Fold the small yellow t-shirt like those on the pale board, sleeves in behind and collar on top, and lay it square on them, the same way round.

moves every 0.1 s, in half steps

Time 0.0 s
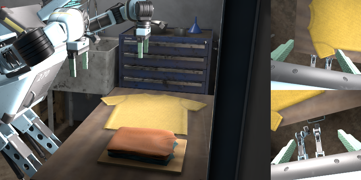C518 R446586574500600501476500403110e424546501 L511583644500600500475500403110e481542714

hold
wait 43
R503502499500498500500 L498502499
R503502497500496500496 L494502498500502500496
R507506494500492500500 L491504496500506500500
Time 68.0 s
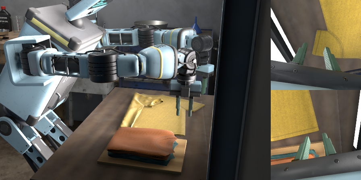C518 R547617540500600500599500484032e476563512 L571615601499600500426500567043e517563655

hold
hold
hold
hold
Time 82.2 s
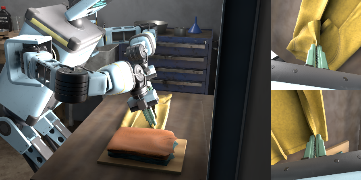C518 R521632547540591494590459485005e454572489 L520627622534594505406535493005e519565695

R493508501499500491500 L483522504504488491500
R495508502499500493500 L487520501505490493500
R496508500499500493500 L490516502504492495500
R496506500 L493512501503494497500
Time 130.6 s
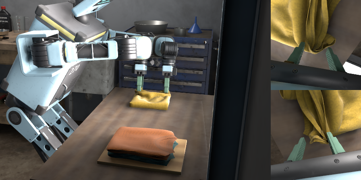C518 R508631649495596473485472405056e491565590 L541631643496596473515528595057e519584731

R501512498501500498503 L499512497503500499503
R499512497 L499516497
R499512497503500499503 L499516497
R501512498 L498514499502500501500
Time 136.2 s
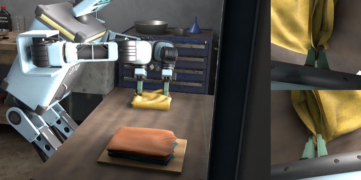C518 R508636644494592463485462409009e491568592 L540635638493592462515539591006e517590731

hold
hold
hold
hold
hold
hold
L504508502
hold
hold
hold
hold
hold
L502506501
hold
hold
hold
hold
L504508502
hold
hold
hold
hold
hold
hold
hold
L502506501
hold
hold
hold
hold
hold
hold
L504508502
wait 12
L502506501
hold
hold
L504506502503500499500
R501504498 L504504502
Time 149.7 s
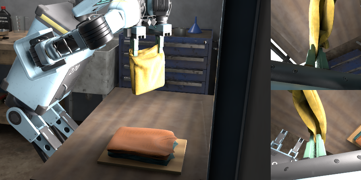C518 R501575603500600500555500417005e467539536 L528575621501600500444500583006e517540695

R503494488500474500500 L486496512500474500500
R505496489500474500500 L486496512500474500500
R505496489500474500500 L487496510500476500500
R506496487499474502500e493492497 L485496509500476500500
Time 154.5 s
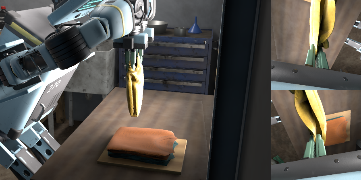C518 R497573532500600501598500480005e456539473 L504572564500600500402500520006e505534641

B503463500
B503464500
B503465500
B504467500
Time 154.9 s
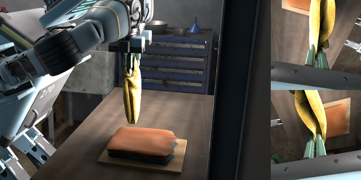C518 R495573516500600501598500480005e453539456 L501572548500600500402500520006e502534625

B503469500
B503471499
B503472499
B502475500
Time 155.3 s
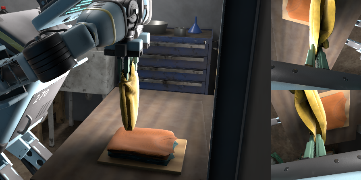C518 R493573503500600501598500480005e451539443 L499572535500600500402500521006e500534612

B502478500
B502480500
B502483500
B501486500
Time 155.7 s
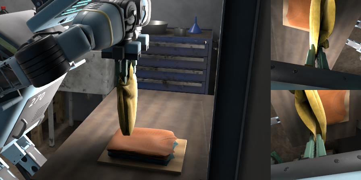C518 R491573495500600501598500480005e450539434 L498572527500600500402500521006e499534603

B501489500
B501492500
B501495500
hold
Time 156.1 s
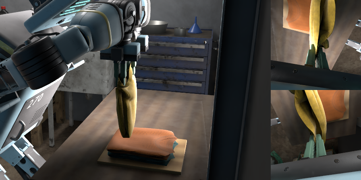C518 R491573491500600501598500480005e449539431 L497572524500600500402500521006e498534599

hold
hold
hold
hold
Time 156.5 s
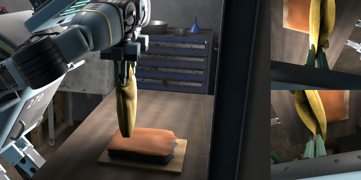C518 R491573492500600501598500480005e449539431 L497572524500600500402500521006e498534599

hold
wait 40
R497500501 L497500501
R493500501 L493500501
R488500503 L488500503
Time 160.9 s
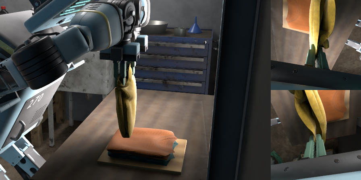C518 R490573492500600501598500480005e449539430 L497573524500600500402500521006e498534599

R481500503 L483500504500498500500
R479500504498498499500 L479502504
R477500503 L476502505
R477502503 L476502505
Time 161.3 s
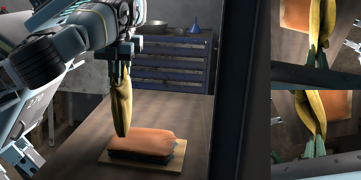C518 R486573493500600500598500480005e448539429 L492573525501600500402501520006e498533600

R479504504 L479502504
R481504503 L481502503
R483504504 L483504504
R486504503 L485504504
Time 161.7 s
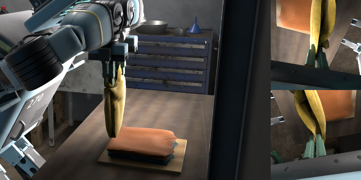C518 R482573493500600500598500480005e446539428 L488574526501600500402501520006e498533601

R488504503 L488504503
R489506504 L488506502
R490508502 L488508502
R491510501 L491512501
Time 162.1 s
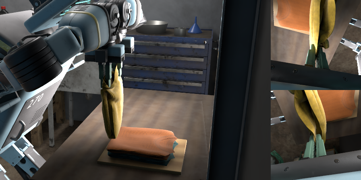C518 R479575494500600500598500480005e446540427 L485575526501600500402500520006e498533601

R491512501 L493514501
R494514499 L496514500e500500504
R496514500 L496512500
R497510501 L497508501
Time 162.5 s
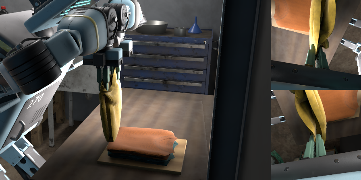C518 R478578494500600500598500480005e446541426 L484578526501600500402500520006e498533601

L500506500
R500502500 L500502500
hold
hold
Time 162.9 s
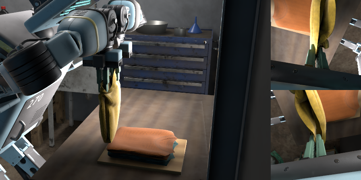C518 R477578494500600500598500480005e446541426 L484578526500600500402500520006e499534601

hold
hold
hold
hold
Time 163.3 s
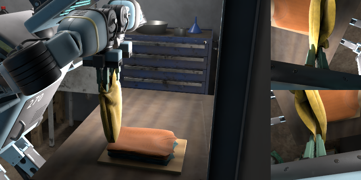C518 R477578494500600500598500480005e446541426 L484578526500600500402500520006e498534601

hold
hold
hold
hold
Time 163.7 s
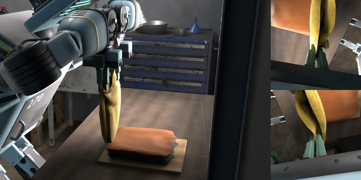C518 R477578494500600500598500480005e446541426 L484578526500600500402500520006e498534601

hold
hold
hold
hold
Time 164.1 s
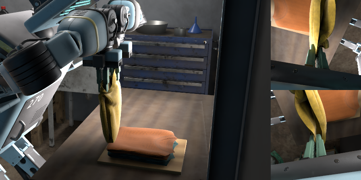C518 R477578494500600500598500480005e446541426 L484578526500600500402500520006e498534601

hold
hold
hold
hold
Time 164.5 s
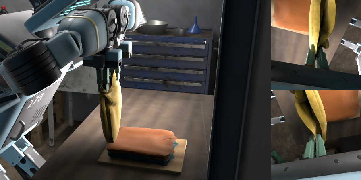C518 R477578494500600500598500480005e446541426 L484578526500600500402500520006e498534601

hold
hold
hold
hold
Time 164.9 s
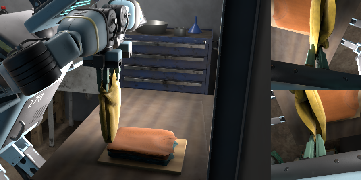C518 R477578494500600500598500480005e446541426 L484578526500600500402500520006e498534601

hold
hold
hold
hold
hold
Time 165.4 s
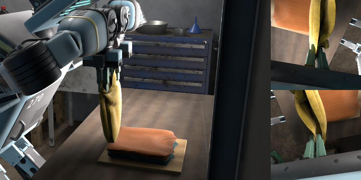C518 R477578494500600500598500480005e446541426 L484578526500600500402500520006e498534601

hold
hold
hold
hold
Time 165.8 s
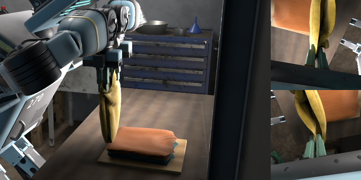C518 R477578494500600500598500480005e446541426 L484578526500600500402500520006e498534601

hold
hold
hold
hold
hold
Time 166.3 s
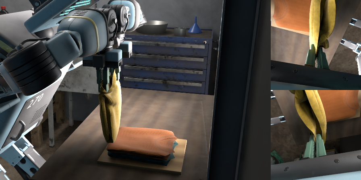C518 R477578494500600500598500480005e446541426 L484578526500600500402500520006e498534601

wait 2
L500500500499500502500
R497500501502502501500 L502500501497502501500
R496500500502504501500 L503502499498504499500
R493502501500508500500e494490499 L503502499500508500500
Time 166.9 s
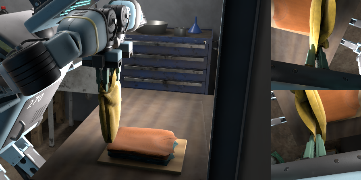C518 R477578494500600501598500478005e446542426 L484579526500600499402500522006e499534602

R493502501500508500500 L504502500502508501500
R495502502500508500500 L504502500500508500500
R496502500500508500500 L503502499500508500500
R496502500500506500500 L503502499500506500500
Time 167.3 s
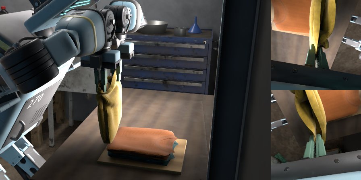C518 R476579494500600500596500472005e445540426 L485579526500600500404500528006e499535601

R497504501500504500500 L503504499500504500500
R497506501499504502500 L503506499500504500500
R498508499 L503508499502504501500
R500510500501502503500 L503510499501504503500
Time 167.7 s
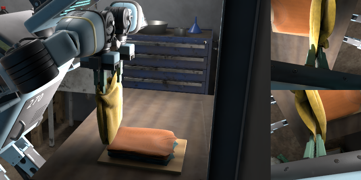C518 R475580495499600500595501469005e445540426 L486580526500600500405500531006e500536601

R500510500 L503512499
R501510498502502501500 L503510499
R501510498 L503508499
L501506498
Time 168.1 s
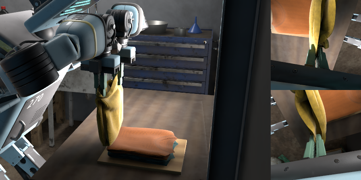C518 R475583494498600501595502468005e445542425 L486582525499600500405499532006e500538601

R500502500 L500504500
hold
R500500500499500502500
hold
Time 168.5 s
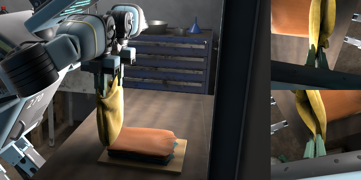C518 R475583494498600501595502468005e445542425 L486583525499600500405499532006e501538601

hold
hold
R502500501 L502500501501500503500
R503502499 L503500499503502503500
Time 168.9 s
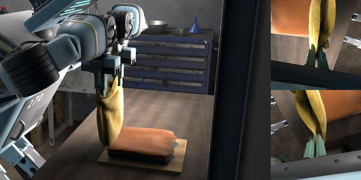C518 R476583495498600501595502468005e445542425 L486583526497600500405497533006e501538601

R505502498 L505500498
R508502497 L507500499501498503500
R512502497501498503500 L509502499501496503500
R514502497502496505500 L512502498502498505500
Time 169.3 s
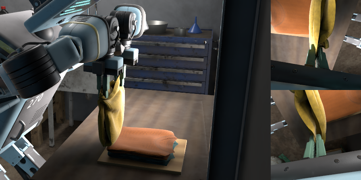C518 R478583494496600502595504468005e446543425 L488583525496600501405495532006e501539600

R519502497501496507500 L515504496502498505500
R521504496501496507500 L517504496502496505500
R522506494501496507500 L519506497503496508500
R525506493501496507500 L519508495503496508500
